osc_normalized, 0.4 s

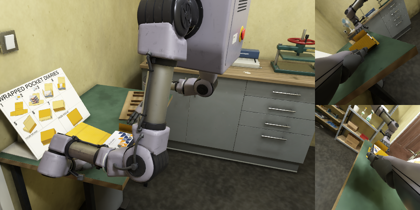R 344 -203 850, -2 20 -98, -8 98 20, 29, tips 56 104 75, 30 143 97, 5 151 104, -20 145 98, -44 122 85. L 341 228 849, 4 -19 -98, -20 96 -19, 29, tips 55 -104 74, 30 -143 97, 5 -152 104, -20 -144 98, -44 -123 85. Base. Camera -219 744 1518, 41 -80 -44, -88 -47 3

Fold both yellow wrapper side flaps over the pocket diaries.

[-0.033, 0.204, 0.019, 0.163, 0.005, 0.000, 0.36, 0.000, 0.000, 0.000, 0.000, 0.000, 0.000, 0.000, 0.010, -0.008, 0.000, 0.000, 0.000, 0.000, 0.000, 0.000, 0.035, -0.205, 0.019, -0.169, -0.026, -0.006, 0.38, 0.000, 0.000, 0.000, 0.000, 0.000, 0.000, 0.000, -0.008, -0.007, 0.000, 0.000, 0.000, 0.000, 0.000, 0.000, 0.000, 0.000, 0.000]
